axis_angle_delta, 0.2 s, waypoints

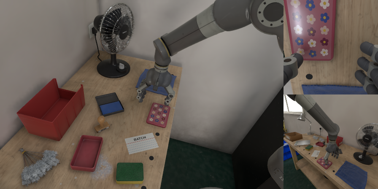R 356 -541 56, 2 -1 -100, 84 -54 3, 101, tips 0 -64 176, 30 61 178, 0 61 178, -30 61 178. Camera 635 71 660, -24 -71 -66, -96 26 8

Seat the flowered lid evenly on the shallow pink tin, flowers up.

position: -0.2 2.3 0.3; rotation: -0.10 0.02 0.99 0.2; gripper: 10.2; thumb: 0.0 0.0 0.0; index: 0.0 0.1 0.0; middle: 0.0 0.1 0.0; ring: 0.0 0.1 0.0
